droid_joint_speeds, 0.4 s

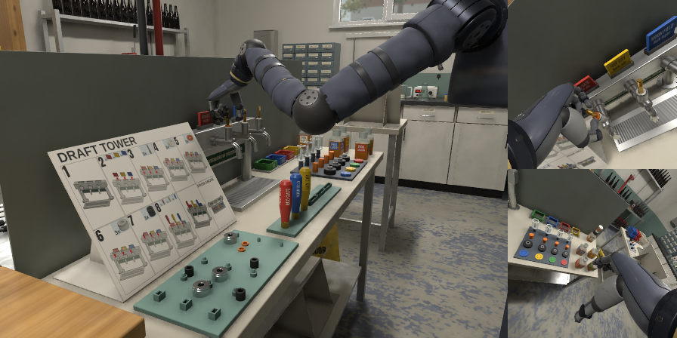R joints 110 94 -88 129 -99 78 -144, 420 -379 1226, 0 0 -100, 100 0 0, 96, tips 15 -12 123, 21 106 124, 4 106 125, -13 107 122, -28 104 102. L joints 38 43 -19 93 32 -85 38, 617 389 1070, 2 -8 -100, -92 -39 2, 14, tips 17 -26 107, 17 -67 108, 6 -43 74, -10 -40 66, -21 -39 60. Torso joints 822. Base. Camera -282 1059 1233, 73 -63 -26, -65 -76 0

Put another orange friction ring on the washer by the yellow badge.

[0.00, 0.00, 0.00, 0.01, 0.00, 0.01, 0.01, 0.00, 0.000, 0.000, 0.000, 0.000, 0.000, 0.000, 0.000, 0.000, 0.000, 0.000, 0.000, 0.000, 0.000, 0.000, 0.000, 0.02, 0.11, 0.10, 0.14, 0.12, -0.16, -0.02, 0.85, 0.000, 0.000, 0.000, 0.000, -0.003, 0.000, 0.000, 0.000, 0.000, 0.000, 0.000, 0.000, 0.000, 0.000, 0.000, 0.000, 0.000, 0.000, 0.000]
